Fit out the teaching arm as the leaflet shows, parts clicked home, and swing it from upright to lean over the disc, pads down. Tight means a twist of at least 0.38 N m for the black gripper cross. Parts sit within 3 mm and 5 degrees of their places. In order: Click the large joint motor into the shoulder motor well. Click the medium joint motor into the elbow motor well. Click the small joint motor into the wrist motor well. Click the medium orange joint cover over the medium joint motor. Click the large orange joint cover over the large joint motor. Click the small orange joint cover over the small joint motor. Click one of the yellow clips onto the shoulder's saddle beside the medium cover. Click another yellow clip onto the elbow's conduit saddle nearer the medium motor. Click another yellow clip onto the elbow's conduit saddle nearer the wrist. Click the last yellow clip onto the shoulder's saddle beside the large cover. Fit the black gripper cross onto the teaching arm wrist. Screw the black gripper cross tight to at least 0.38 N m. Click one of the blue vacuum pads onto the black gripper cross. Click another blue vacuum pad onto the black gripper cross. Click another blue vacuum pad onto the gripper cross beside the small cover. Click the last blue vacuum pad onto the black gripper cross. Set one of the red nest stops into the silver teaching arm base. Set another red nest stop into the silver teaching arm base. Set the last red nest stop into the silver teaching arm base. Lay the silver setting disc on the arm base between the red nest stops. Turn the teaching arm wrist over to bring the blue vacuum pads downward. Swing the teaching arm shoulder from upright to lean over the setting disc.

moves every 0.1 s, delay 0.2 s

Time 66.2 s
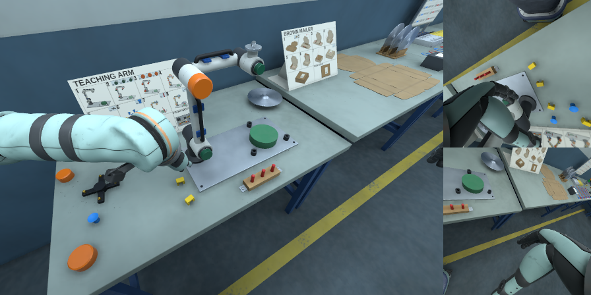C546 R587556290481594472553534578081t513490603i518589604m503590605e616502216 L464587323449552568430428502072t513503604i518419605m503419605e401545290 E500536

L469525487484501493500e470516471
L468524485484502493500
L467523482484502493500
L467522480484503492500
L467520478484504491500
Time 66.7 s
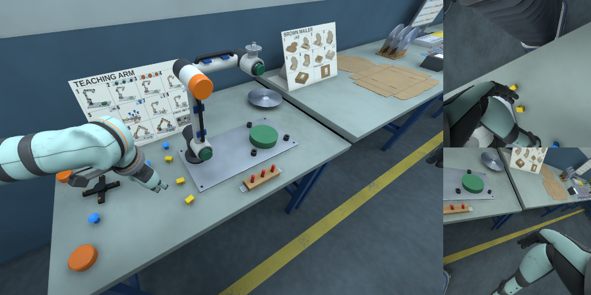C546 R587556290481594472553534578081t513490603i518589604m503590605e617502216 L447603315458577549422442525072t513503604i518419605m503419605e384554275 E500536

L467519476485504491500
L467518474486505491500
L466517472486506491500
L466517469486507491500
L466517467486507491500
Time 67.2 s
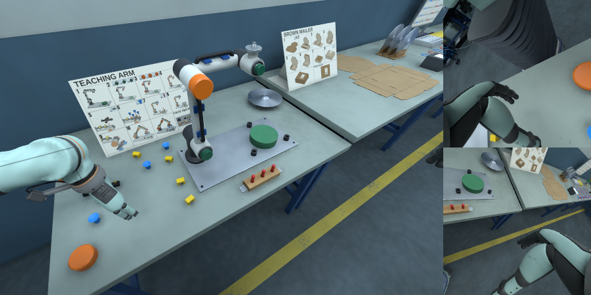C546 R587556290481594472553534578081t513490603i518589604m503590605e617502216 L429615302477594527417467545072t513503604i518419605m503419605e371552255 E500536

L467517466487508492500
L468516466489508492500
L473514470491507493500
L480512476493506496500
L490506486496503498500
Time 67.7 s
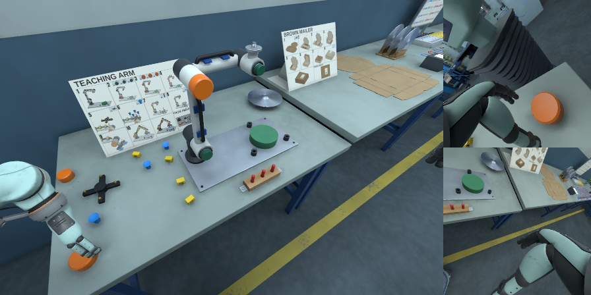C546 R587556290481594472553534578081t513490603i518589604m503590605e617502217 L411625283496600506421493561072t513503604i518419605m503419605e367547241 E500536

hold
L500499499
hold
L501500499
L501507499500501500500
L501514499
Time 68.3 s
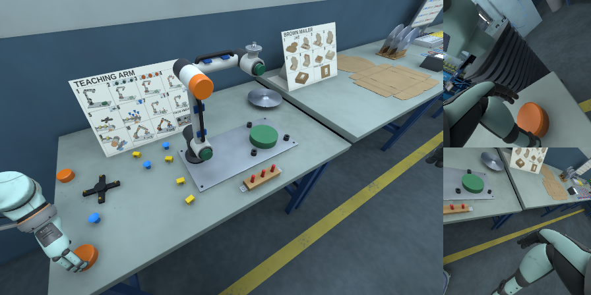C546 R587556290481594472553534578081t513490603i518589604m503590605e617502217 L408628278500600501423499564072t513503604i518419605m503419605e367546239 E500536

L501515499
L501512499500500500500t500496500i500504500m500503500
L501507499t500494500i500506500m500505500
L500502499t500494500i500506500m500505500
Lt499494500i500506500m500505500
